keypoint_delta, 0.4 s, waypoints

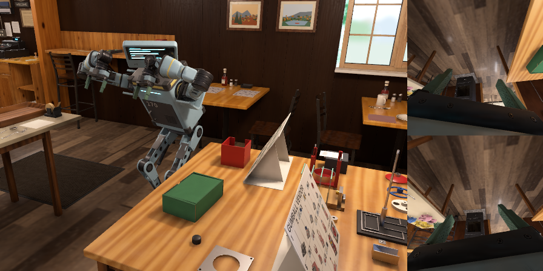R -660 417 1967, -28 87 -41, 93 13 -35, 100. L -341 419 1761, -28 86 -42, 68 -14 -72, 100. Base. Camera 759, 0 34 94, 100 -1 0

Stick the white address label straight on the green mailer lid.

R499501498500500501500500501 L499501498501500501501499501 B444511467
